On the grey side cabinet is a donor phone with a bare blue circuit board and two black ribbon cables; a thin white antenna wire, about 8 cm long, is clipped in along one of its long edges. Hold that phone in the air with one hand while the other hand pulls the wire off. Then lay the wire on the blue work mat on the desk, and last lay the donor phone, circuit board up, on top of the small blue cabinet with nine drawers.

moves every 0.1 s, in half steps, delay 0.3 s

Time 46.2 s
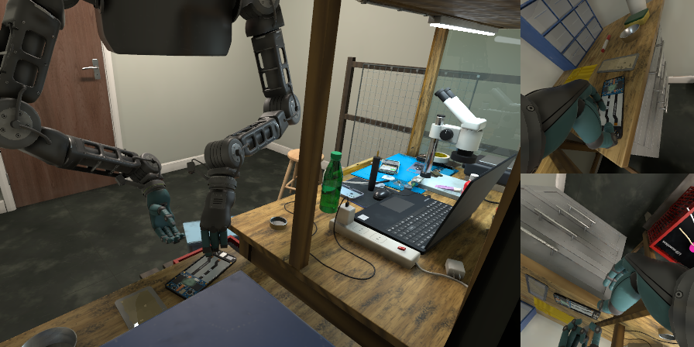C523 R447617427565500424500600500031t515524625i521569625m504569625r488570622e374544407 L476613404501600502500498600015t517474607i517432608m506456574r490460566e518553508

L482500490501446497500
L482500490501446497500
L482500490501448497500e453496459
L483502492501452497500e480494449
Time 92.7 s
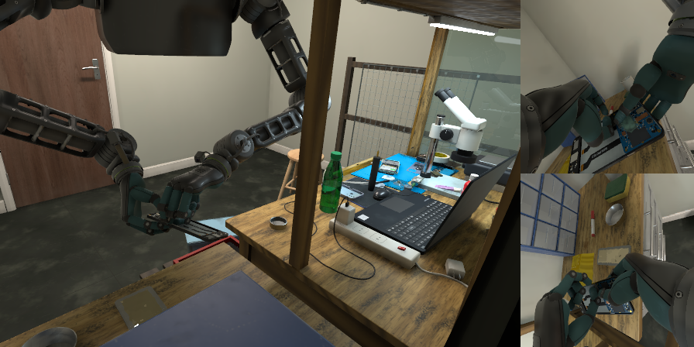C523 R457587392594522475467567434000t521543623i520557626m504551625r489545618e361512380 L460586384474585454540553575000t517462606i518443608m507457574r490460566e539542493

Lt501496497i501504497m500500498r500500498
Lt502492494i502508494m500500497r500500497
Lt502490494i502511494m500500497r500500497
Lm500500497r500500497
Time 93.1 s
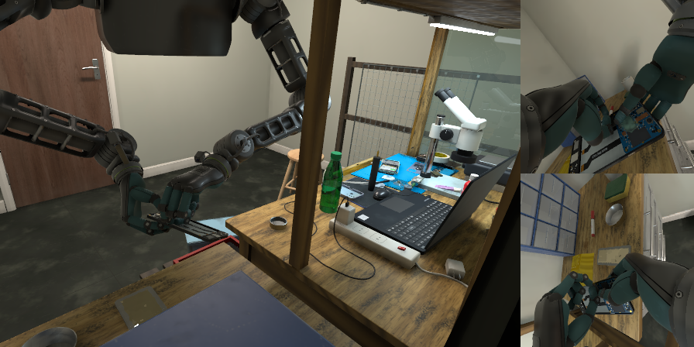C523 R457587392594522475467568434000t521543623i520557626m504551625r489545618e361512380 L460586384474585454540553575000t517460606i519446608m507457574r490460566e539542493

Lm500500497r500500497
Lt501490494i502511493m500500497r500500497
Lm500500497r500500497
Lm500500497r500499497
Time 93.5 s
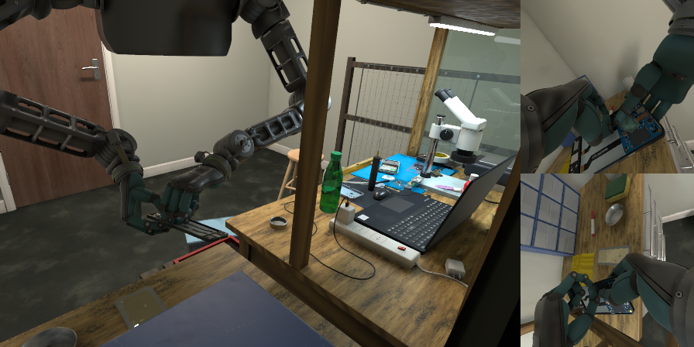C523 R457587392594522475467568434000t521543623i520557626m504551625r489545618e361512380 L460586384474585454540553575000t518459606i519446608m507456570r490460562e539542493

hold
Lt501490494m500500497r500499498
hold
hold
